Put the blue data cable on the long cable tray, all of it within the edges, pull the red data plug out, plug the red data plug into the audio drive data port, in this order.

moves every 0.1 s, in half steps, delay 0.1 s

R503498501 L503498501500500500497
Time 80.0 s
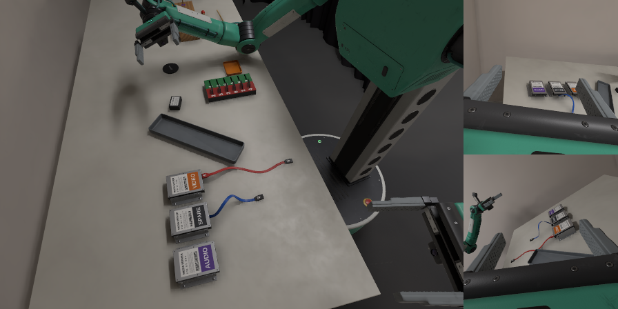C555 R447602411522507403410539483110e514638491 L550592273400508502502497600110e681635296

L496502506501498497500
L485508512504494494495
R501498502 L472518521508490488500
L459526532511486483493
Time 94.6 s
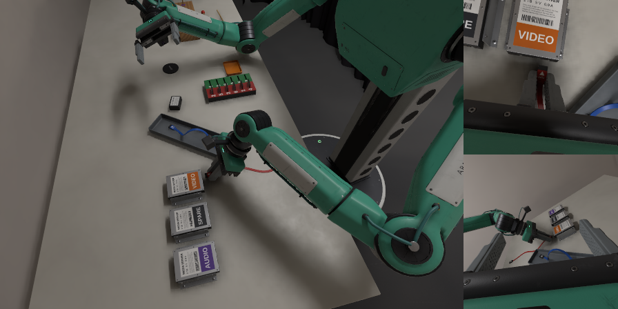C555 R447602411522507403410539483110e514638491 L481659343449585488478500598013e575616283

hold
L503498497
L510496486
L517492470
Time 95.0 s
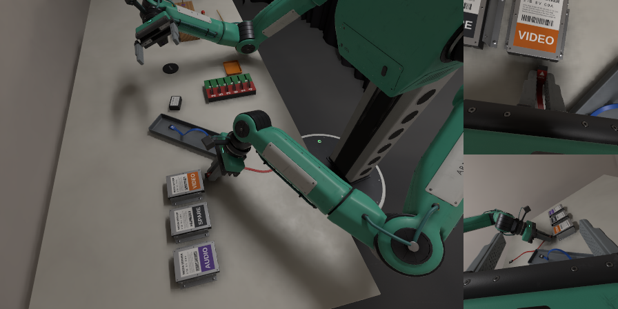C555 R447602411522507403410539483110e514638491 L481658342449585488478500598013e576616282

L522492449
L525494429
L524496414
L522498409
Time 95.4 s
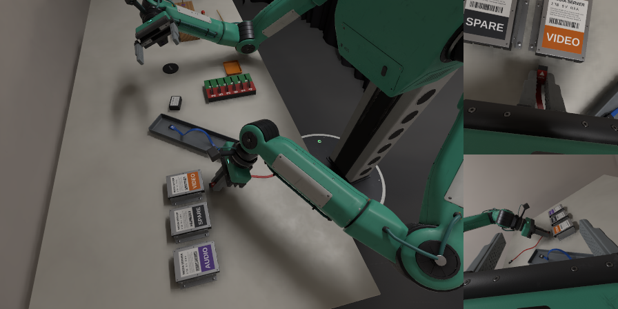C555 R447602411522507403410539483110e514638491 L486657329448585488478500598013e586613273

L521498407
L523498406
L522500411e553474465
L519500418e547476472
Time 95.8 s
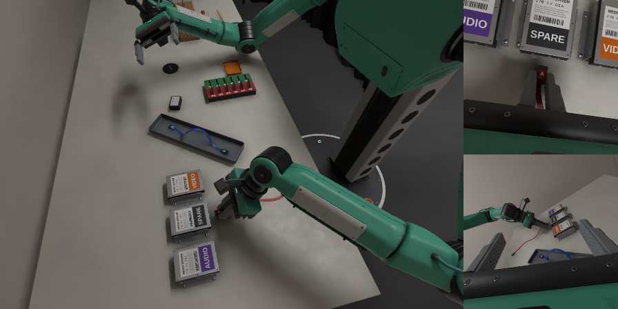C555 R447602411522507403410539483110e514639491 L491657309449585489478500598013e599608264

L513498431e535480480
L507500444
L500502460
L497502474
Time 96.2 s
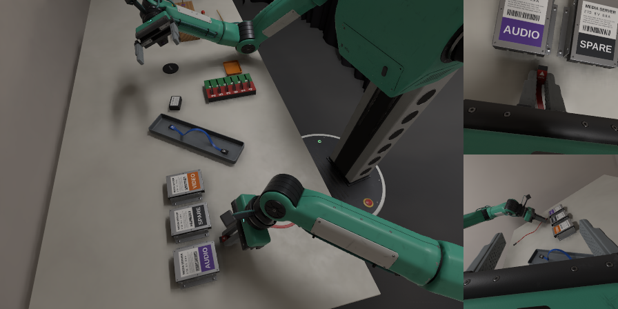C555 R447602411522507403410539483110e514638491 L493658294449585488478500598013e606605261

L498500484
hold
L503498501
hold
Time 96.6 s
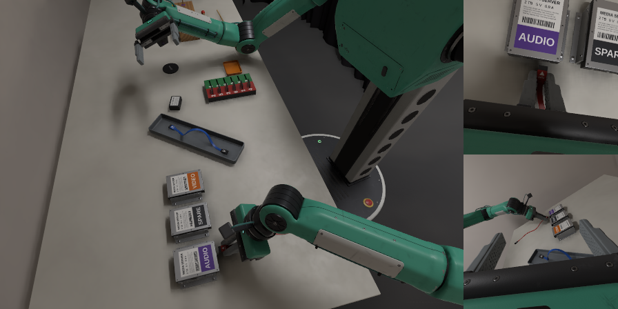C555 R447602411522507403410539483110e514638491 L492658291448585488478500598013e606604261

hold
hold
L501498502
L500498504
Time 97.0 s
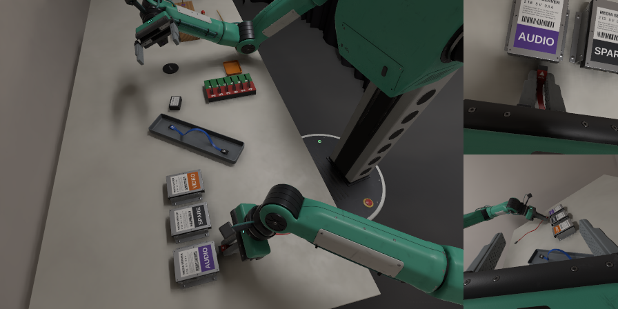C555 R447602411522507403410539483110e514638491 L492658291449585488478500598013e606604261

hold
hold
hold
hold
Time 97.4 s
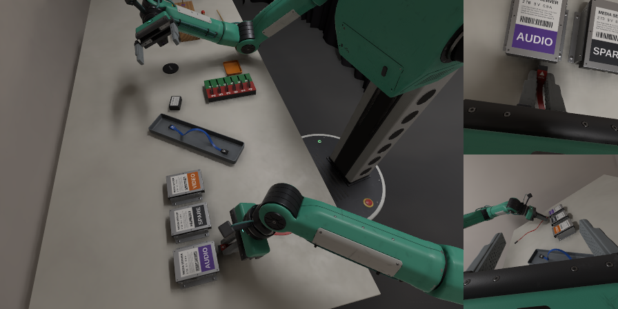C555 R447602411522507403410539483110e514638491 L492658292449585488478500598013e606605261

hold
L500498500
L497500497
L495500498
L493498498
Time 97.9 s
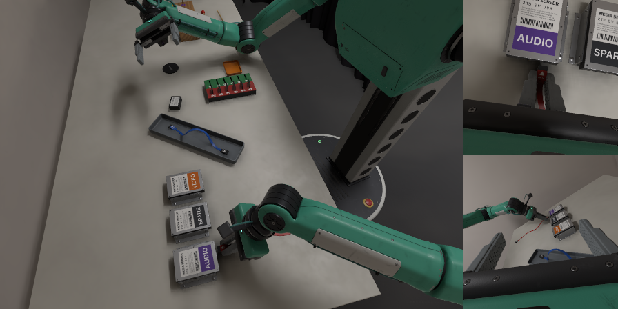C555 R447602411522507403410539483110e514638491 L491659291449585488478500598013e605605261

L491498499
L489498498
L488498496
L483498495
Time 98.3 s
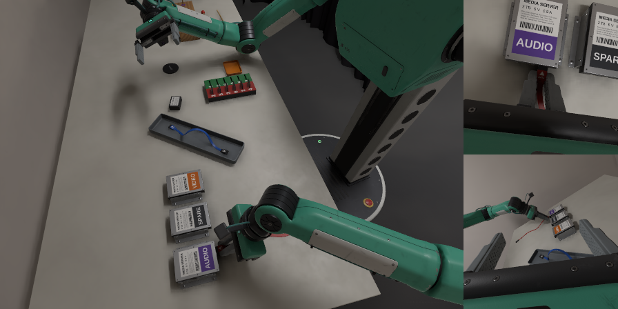C555 R447602411522507403410539483110e514638491 L490659291449585489478500598013e604605262

R500500500 L483498495
L483498495
L500500500500500500500
L500498500499500503500
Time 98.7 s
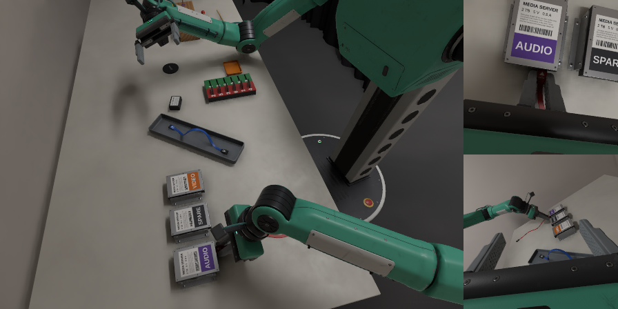C555 R447602411522507403410539483110e514638491 L489659291450586489478500598013e603605262

hold
hold
R503498503 L498498501
hold
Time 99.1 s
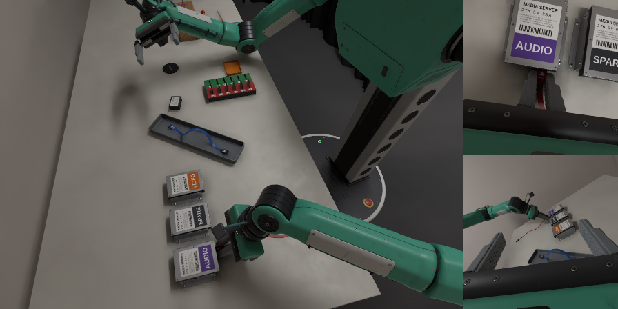C555 R447602411522507403410539483110e514638491 L489659291449585488478500598013e603605262

hold
L500498500
L502498499
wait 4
L504498499
hold
hold
L504498499500500500517
hold
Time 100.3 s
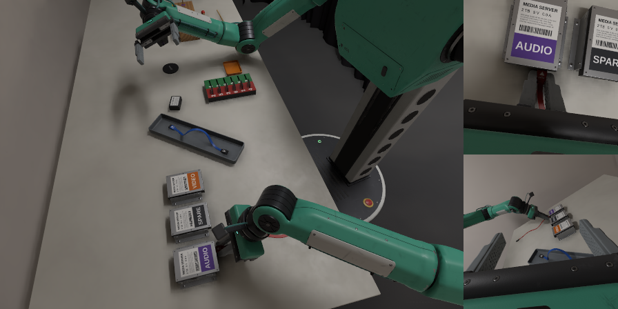C555 R447602411522507403410539483110e514638491 L489659291449585489478500598019e604605262

hold
hold
L503490501
L507474502
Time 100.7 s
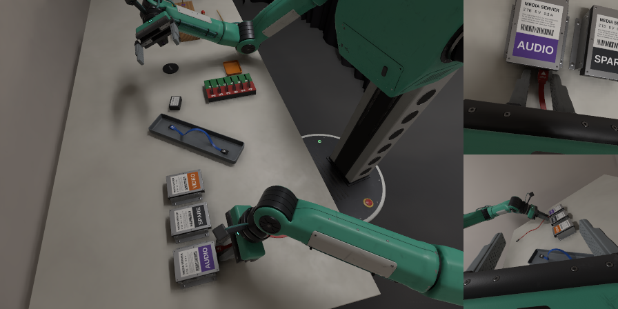C555 R447602411522507403410539483110e514638491 L489658290449585489478500598030e604605262

L516454503501500502510
L524436506
L528430507500500500514
R502498499 L529432509
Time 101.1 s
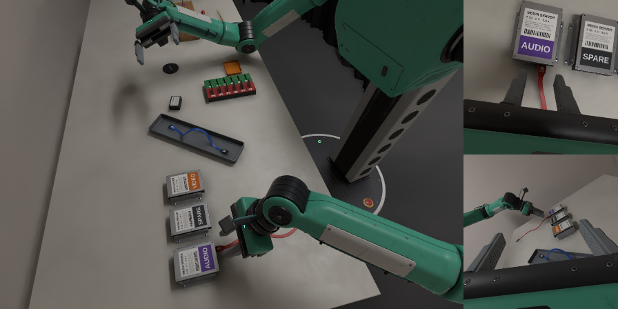C555 R447602411522507403410539483110e514638491 L494646291448585489478500598054e607600259

L526442507500500500506
L518460504
L510476503
L505490502
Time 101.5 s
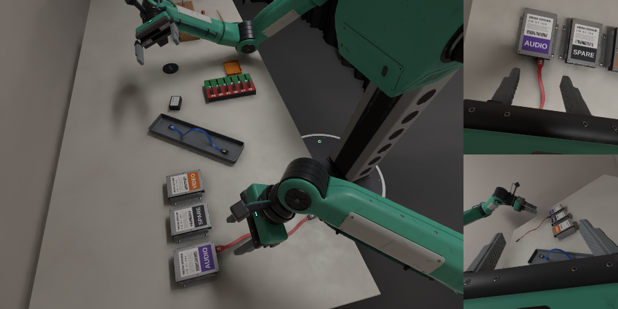C555 R447602411522507403410539483110e514638491 L498636292448585489478500598060e610596257

hold
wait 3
L501498502
L499498503
hold
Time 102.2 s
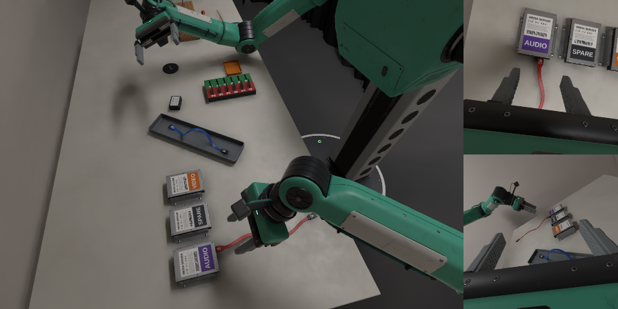C555 R447602411522507403410539483110e514638491 L498636293448585489478500598060e610596257

hold
hold
hold
hold
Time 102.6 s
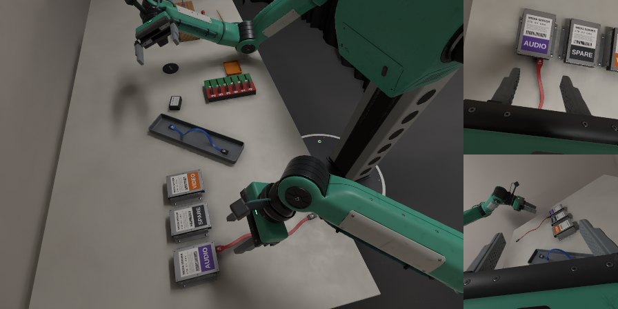C555 R447602411522507403410539483110e514638491 L498636293448585489478500598060e609596257

hold
hold
hold
hold
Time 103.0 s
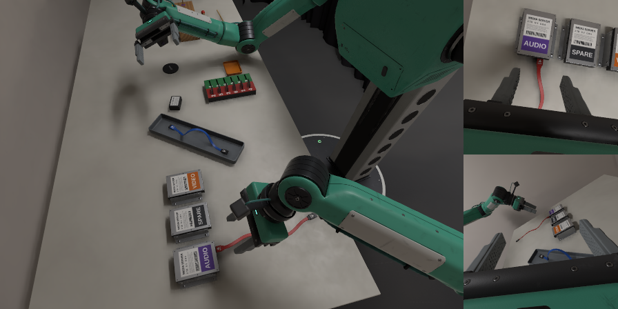C555 R447602411522507403410539483110e514638491 L498636293448585489478500598060e609596257

done
